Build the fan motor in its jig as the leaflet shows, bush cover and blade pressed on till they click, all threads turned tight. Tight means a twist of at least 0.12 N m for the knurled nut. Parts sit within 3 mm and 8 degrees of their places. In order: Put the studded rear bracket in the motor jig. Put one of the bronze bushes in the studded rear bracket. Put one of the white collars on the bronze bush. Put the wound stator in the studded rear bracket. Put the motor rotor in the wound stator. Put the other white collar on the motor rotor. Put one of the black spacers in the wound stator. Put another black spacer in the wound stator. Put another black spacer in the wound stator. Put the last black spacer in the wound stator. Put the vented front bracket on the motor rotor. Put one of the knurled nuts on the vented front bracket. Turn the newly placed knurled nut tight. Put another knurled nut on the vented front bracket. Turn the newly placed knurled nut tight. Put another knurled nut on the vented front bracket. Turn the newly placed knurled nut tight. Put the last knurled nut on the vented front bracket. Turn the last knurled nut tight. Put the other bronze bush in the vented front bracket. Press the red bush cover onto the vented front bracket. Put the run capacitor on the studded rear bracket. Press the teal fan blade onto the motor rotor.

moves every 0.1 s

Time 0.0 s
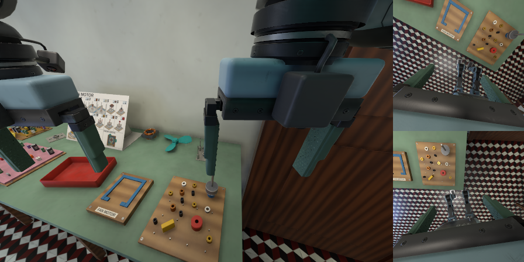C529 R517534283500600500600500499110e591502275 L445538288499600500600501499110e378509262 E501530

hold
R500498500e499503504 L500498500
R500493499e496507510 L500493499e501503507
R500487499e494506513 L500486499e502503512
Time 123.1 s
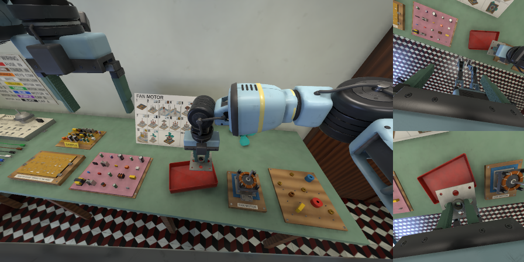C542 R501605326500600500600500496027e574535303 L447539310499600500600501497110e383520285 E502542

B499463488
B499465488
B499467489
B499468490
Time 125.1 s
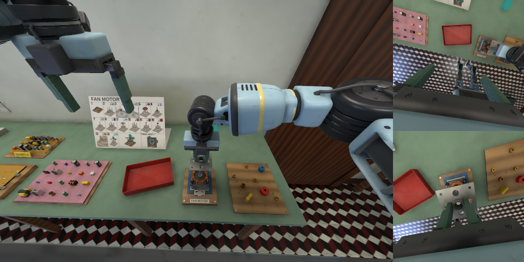C542 R501605326500600500600500496027e574535303 L447539310499600500600501497110e383520285 E502542

R499516499500499500500
R499513499
R499505500
R500501500
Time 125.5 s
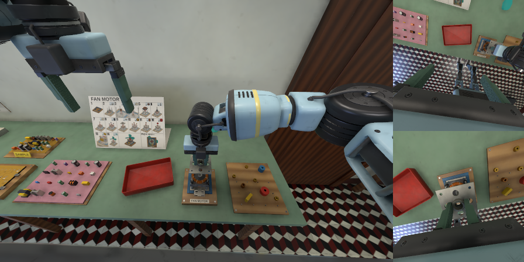C542 R501610325500600500600500497027e573537304 L447539310499600500600501497110e383520285 E502542

hold
R500500500
hold
hold
R499503500
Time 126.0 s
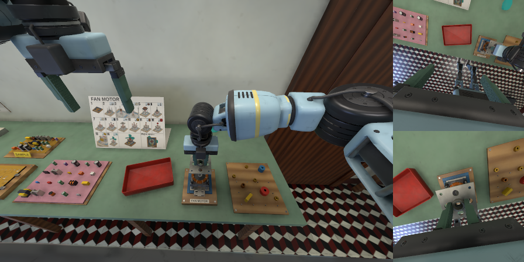C542 R501610325500600500600500497027e573538304 L447539310499600500600501497110e383520285 E502542

R499507499
R500508499
R500507499
R500504500
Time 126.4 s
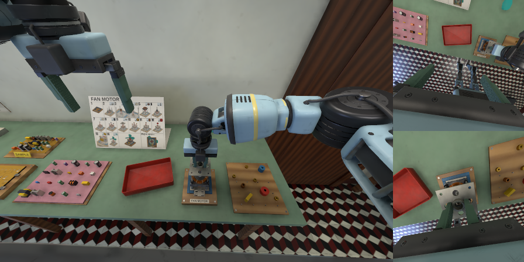C542 R500613325500600500600500497027e572539304 L447539310499600500600501497110e383520285 E502542

hold
hold
hold
R500509500
R500519500
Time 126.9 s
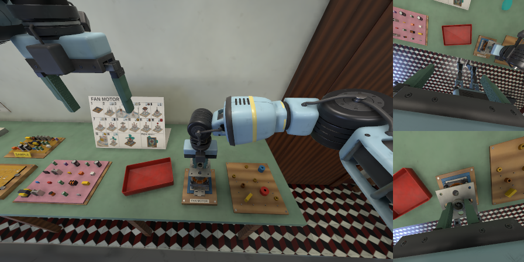C542 R500616325500600500600500497027e572540304 L447539310499600500600501497110e383520285 E502542

R500523500
R499520500
R500513500
R500507500
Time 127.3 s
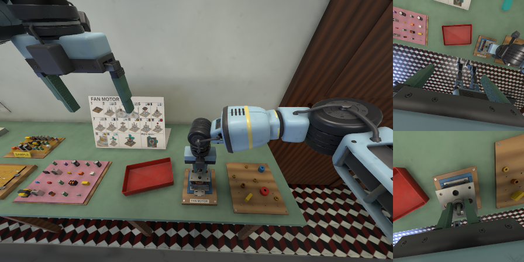C542 R500624325500600500600500497027e571545305 L447539310499600500600501497110e383520285 E502542

R500505500
R500506500
hold
hold
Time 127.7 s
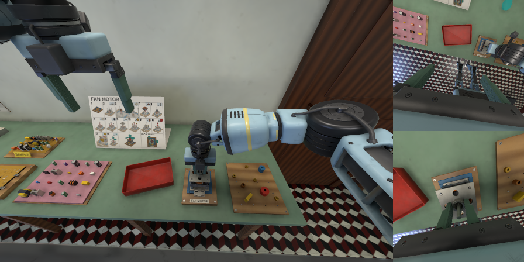C542 R500626325500600500600500497027e571547305 L447539310499600500600501497110e383520285 E502542

hold
R500503500
R500506500
R500506500
R500503500
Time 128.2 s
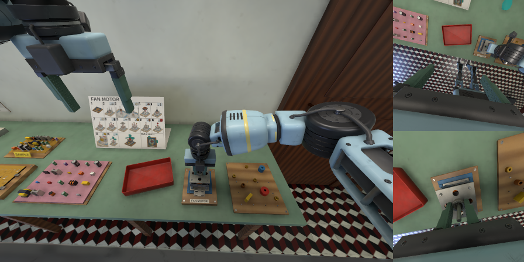C542 R500627325500600500600500497027e571548305 L447539310499600500600501497110e383520285 E502542

R500502500
hold
hold
hold
R500500500500500501510
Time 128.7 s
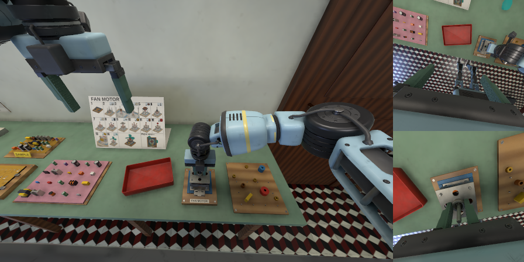C542 R500628325500600500600500497027e570548305 L447539310499600500600501497110e383520285 E502542

R500500500500500501508
hold
hold
R500495500
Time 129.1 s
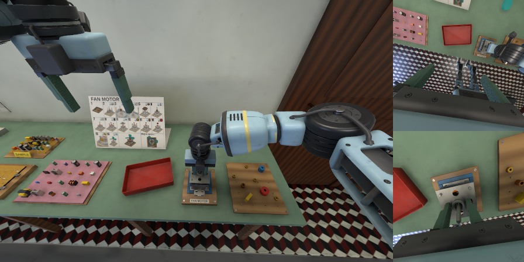C542 R500628325500600500600500497035e571548305 L447539310499600500600501497110e383520285 E502542

R500485500
R500473501
R500464500e502477499
R508463501500498500500
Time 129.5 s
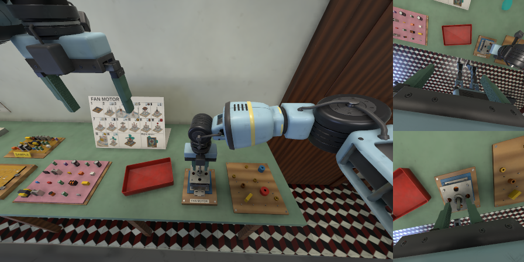C542 R500617325499600500600501497035e572541304 L447539310499600500600501497110e383520285 E502542

R523469504500496500500
R536486507499494500491
R544507508499492500500
R546522508500492500500
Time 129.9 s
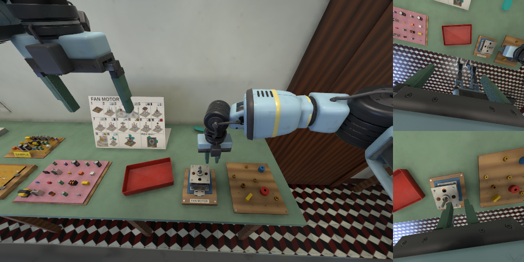C542 R514611328499600500600501506026e585538301 L447539310499600500600501497110e383520285 E502542

R543529508500492499500
R541533507500492499500
R539536507500493500500e522515490
R535537506500494500500
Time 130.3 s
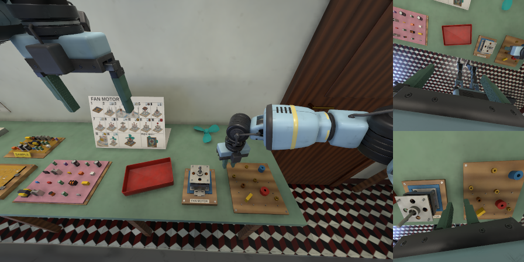C542 R533625332500600500598500518026e598545297 L447539310499600500600501497110e383520285 E502542

R529536506500495500500
R521533504500496500500
R511523502
R504514501500499499500
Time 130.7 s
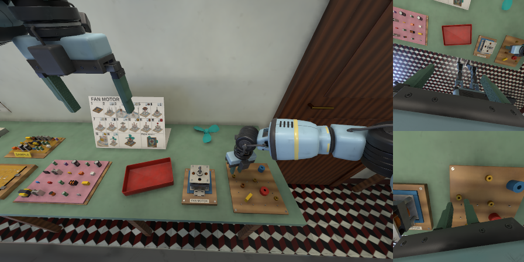C542 R542639334499600500597501523026e601552295 L447540310499600500600501497110e383520285 E502542

R501507500
R500502500500500500500
R500500500
hold
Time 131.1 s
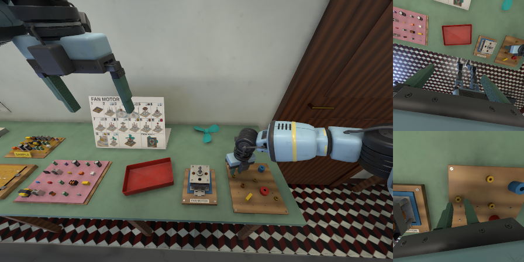C542 R542641334500600500597500524026e601553295 L447540310499600500600501497110e383520285 E502542

hold
R499510500
R499520500
R500520500
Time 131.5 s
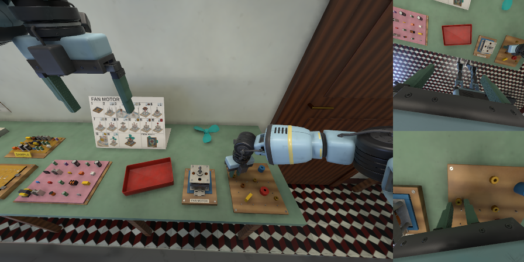C542 R542646334500600500597500524026e600556295 L447540310499600500600501497110e383520285 E502542

R500512501
R499507500
R500504499
R500502500
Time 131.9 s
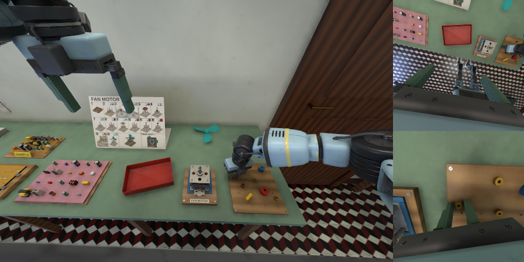C542 R542649334500600500597500524026e599558295 L447540310499600500600501497110e383520285 E502542

hold
hold
R500499500500500500485
hold
hold
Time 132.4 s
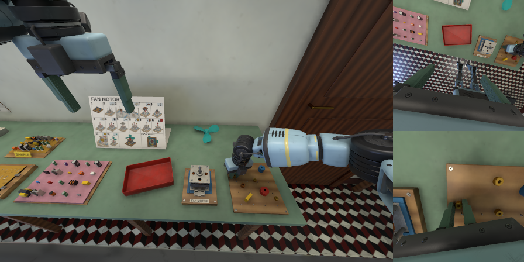C542 R542649334500600500597500524015e599558295 L447540310499600500600501497110e383520285 E502542

hold
hold
R500500500500500500495
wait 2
R500496500
R499490500
R491477501500496500500
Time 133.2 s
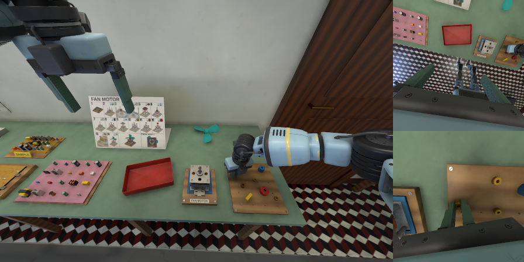C542 R542647334500600500597500524015e599557295 L447540310499600500600501497110e383520285 E502542

R482466500500491500500
R472462500500486500500e486478509
R465465499500482500500
R460468500500480500500
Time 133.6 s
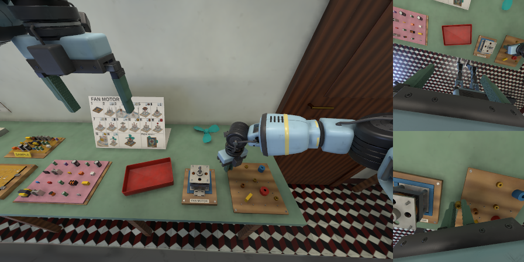C542 R531632334500600500590500543015e594549298 L447540310499600500600501497110e383520285 E502542

R458470500499479500500
R459476500499480500500
R462484500500481500500
R473496500501486500500
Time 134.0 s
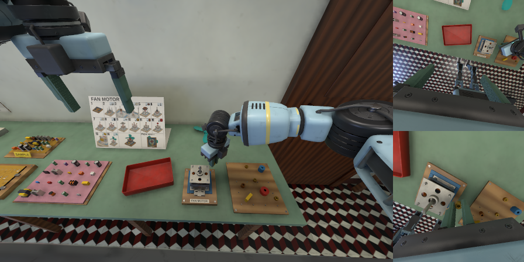C542 R513621333500600500573500568015e581545303 L447539310499600500600501497110e384520285 E502542

R484504500500492500500
R493506500
R498503500500499501500
R500502500
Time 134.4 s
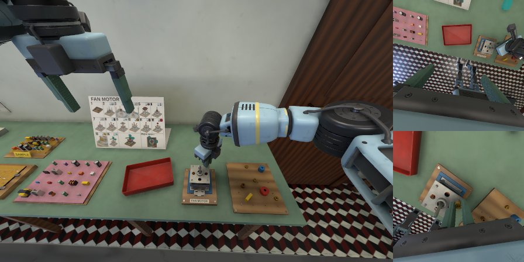C542 R508623333500600500568500574015e577546304 L447540310499600500600501497110e383520285 E502542

hold
hold
hold
R500503500
R500506500
